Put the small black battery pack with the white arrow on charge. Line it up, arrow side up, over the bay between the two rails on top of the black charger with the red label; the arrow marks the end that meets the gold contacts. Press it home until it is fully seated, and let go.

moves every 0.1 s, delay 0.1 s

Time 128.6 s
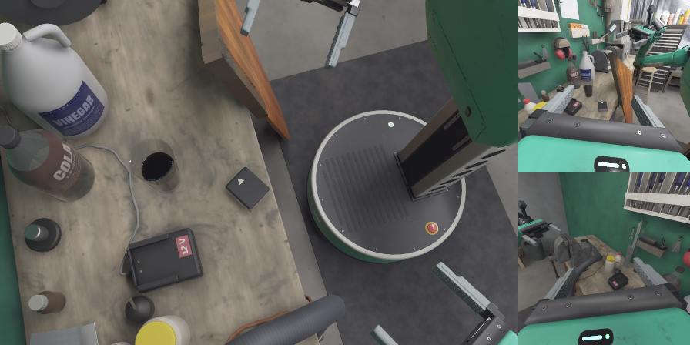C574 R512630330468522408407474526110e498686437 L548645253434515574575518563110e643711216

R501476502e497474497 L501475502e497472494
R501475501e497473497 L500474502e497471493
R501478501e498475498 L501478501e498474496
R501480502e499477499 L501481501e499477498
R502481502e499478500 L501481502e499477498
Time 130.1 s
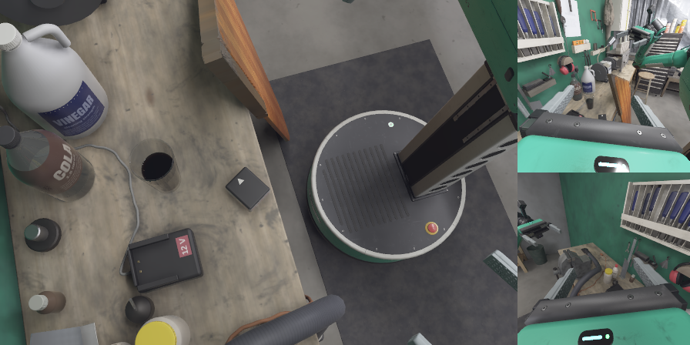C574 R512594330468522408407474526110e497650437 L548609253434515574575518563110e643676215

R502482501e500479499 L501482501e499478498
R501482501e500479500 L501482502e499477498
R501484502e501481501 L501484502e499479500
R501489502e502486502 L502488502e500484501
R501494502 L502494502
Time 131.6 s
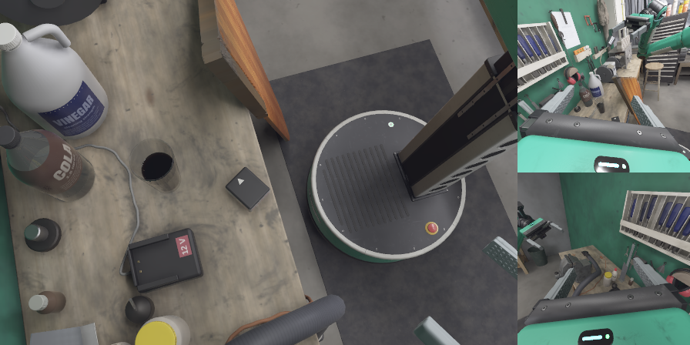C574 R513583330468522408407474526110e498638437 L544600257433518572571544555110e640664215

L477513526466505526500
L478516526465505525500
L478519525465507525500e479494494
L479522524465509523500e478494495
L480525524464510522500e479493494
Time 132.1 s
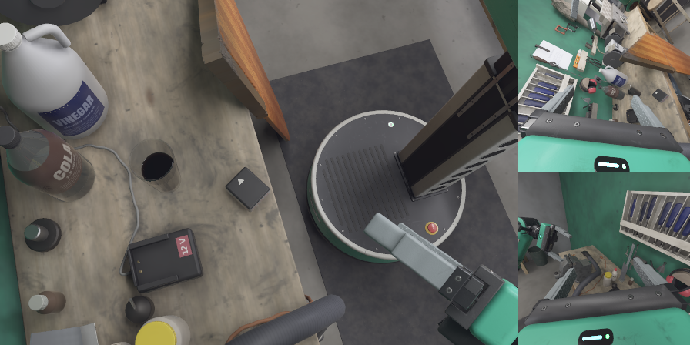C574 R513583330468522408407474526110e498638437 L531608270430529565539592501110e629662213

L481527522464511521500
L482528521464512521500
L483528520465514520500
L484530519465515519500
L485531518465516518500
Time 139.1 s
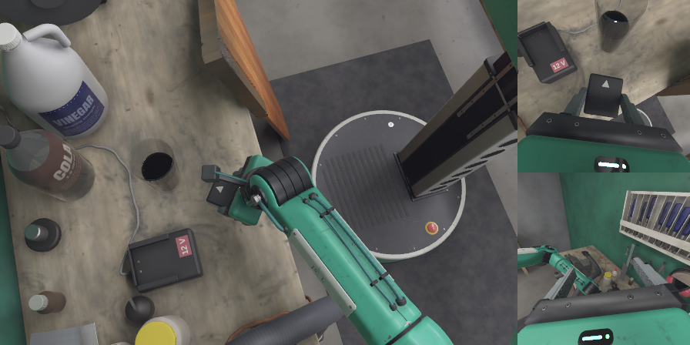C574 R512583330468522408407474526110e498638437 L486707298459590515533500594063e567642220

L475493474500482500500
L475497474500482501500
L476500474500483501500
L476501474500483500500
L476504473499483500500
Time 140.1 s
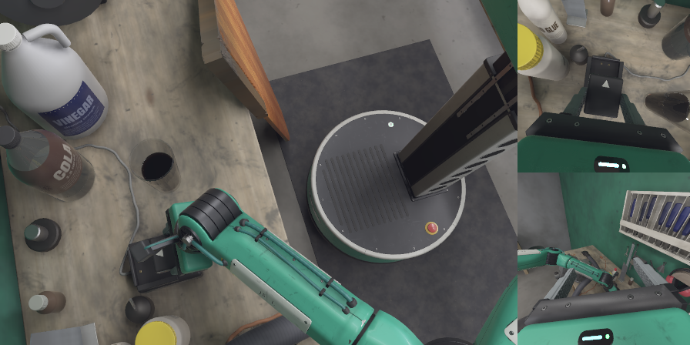C574 R512583330468522408407474526110e498638437 L461708272458590489474500597063e560642226

L499501498500499501500
hold
hold
hold
L494500499
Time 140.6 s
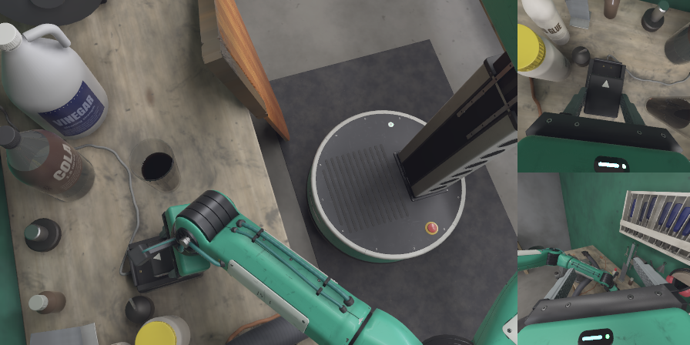C574 R512583330468522408407474526110e498638437 L460709271457590488472500596063e559643227

L487501497
L483503496
L483506497
L487509497
L492510499
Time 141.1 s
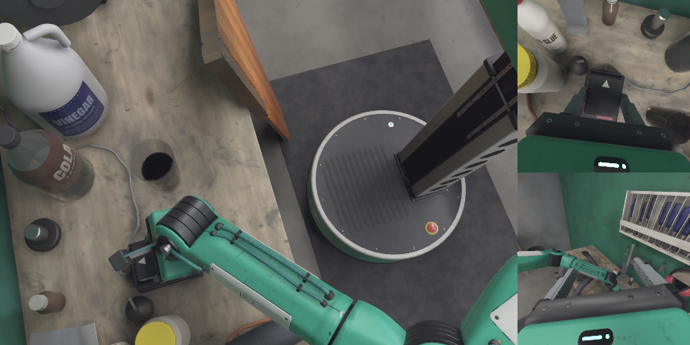C574 R512583330468522408407474526110e498638437 L452711269458590488472500596063e556643231

L497508499
L500506500
L502508500
L501510500
L499509500
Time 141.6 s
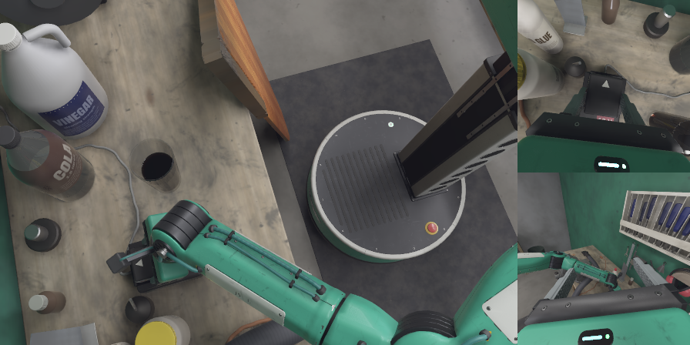C574 R512583330468522408407474526110e498638437 L450716269457590487472500596063e554645234

L498507500
L499507499
L501507500
L501508500
L501508500
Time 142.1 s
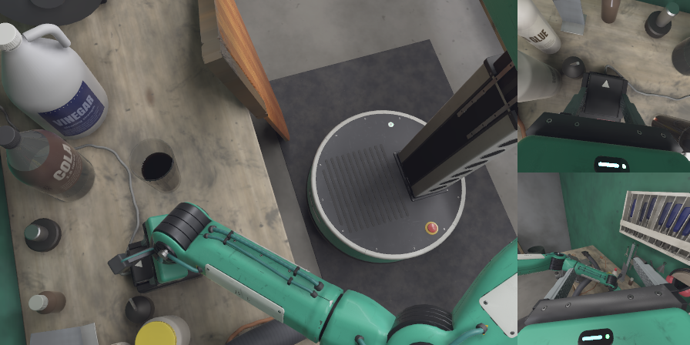C574 R513583330468522408407474526110e498638437 L449719269456589487472500596063e554647236

L501509500
hold
hold
hold
L501505500
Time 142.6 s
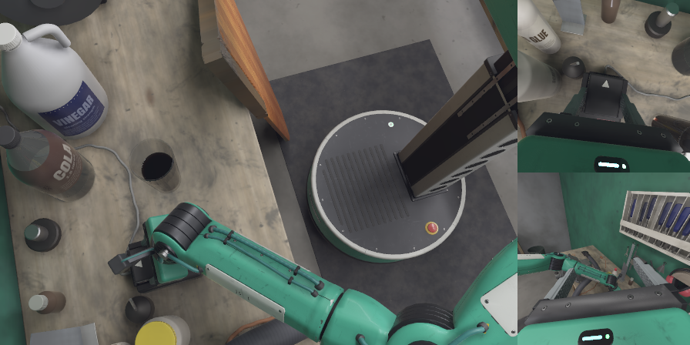C574 R513583330468522408407474526110e498638437 L449719269456589487472500596063e554647236

L501502500500500498528
hold
hold
hold
L503497500
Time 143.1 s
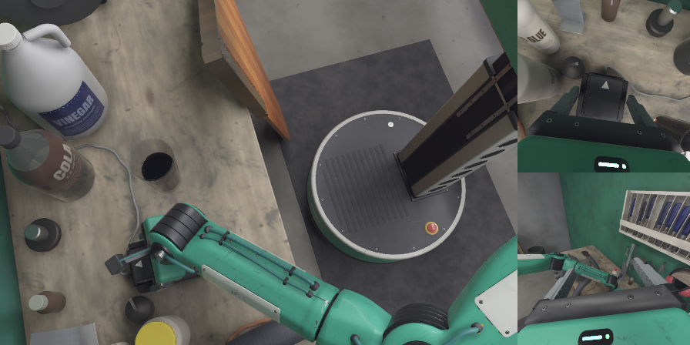C574 R512583330468522408407474526110e498638437 L449719269458590487472500596091e553647236

L503488500
R501501500 L504478501
L508467502
L513460503
L519458505
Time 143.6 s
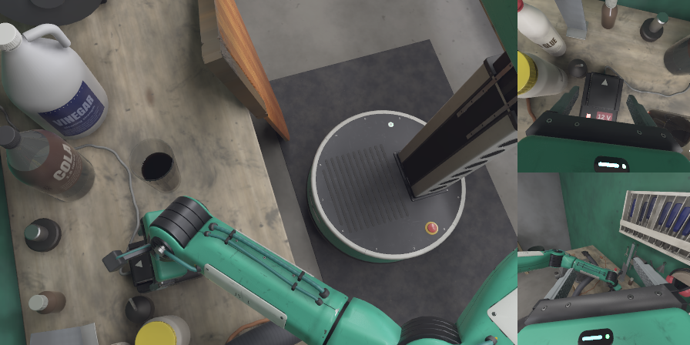C574 R512583330468522408407474526110e498638437 L451708269458590487472500596091e555643232

L522460506
L521468506
L516478505
L509490503
L504498501500500500500
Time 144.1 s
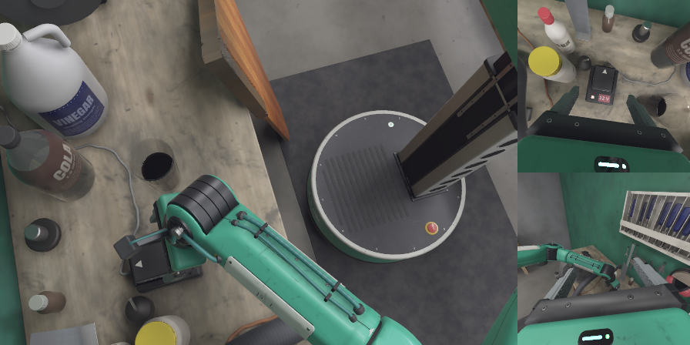C574 R512583330468522408407474526110e498638437 L461690272457590487472500596091e559636224

hold
hold
L501500500
hold
hold
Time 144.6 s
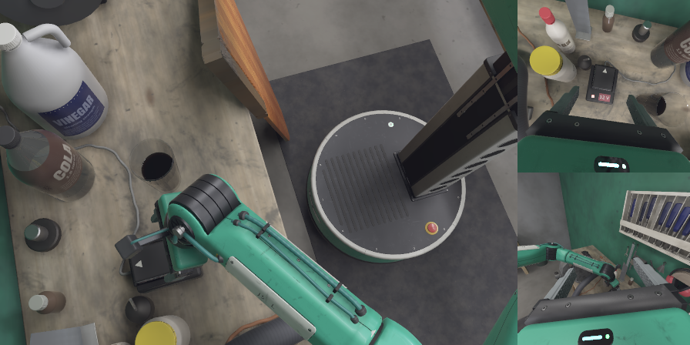C574 R512583330468522408407474526110e498638437 L461690272457590487472500596091e559635223

hold
hold
hold
hold
hold
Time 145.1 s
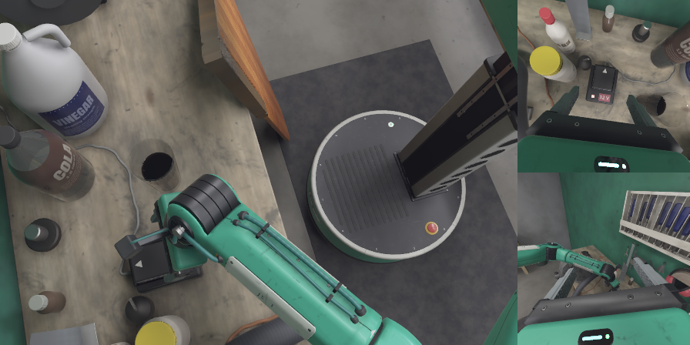C574 R512583330468522408407474526110e498638437 L461690272458590487472500596091e559635223

hold
hold
hold
hold
hold
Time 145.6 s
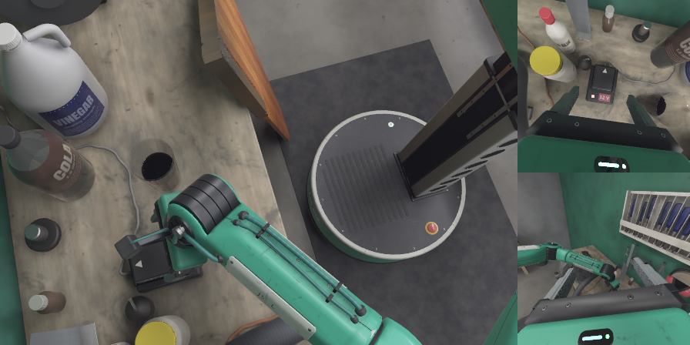C574 R512583330468522408407474526110e498638437 L461690272457590488472500596091e559635223

done
